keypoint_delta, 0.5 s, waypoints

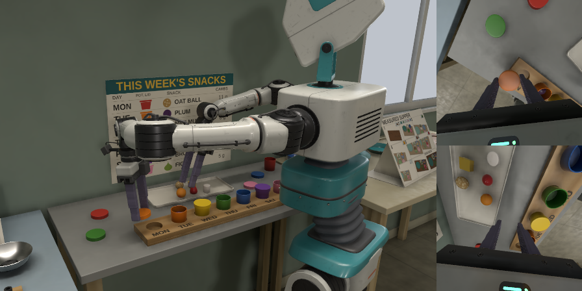R -98 530 1263, -26 94 -21, 64 0 -77, 44. L -223 539 1045, 11 99 -3, 20 1 98, 58. Base. Camera 633, 1 30 95, 100 -2 0

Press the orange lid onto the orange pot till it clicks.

R496516588530510519542510530 L556496580529494485533494504
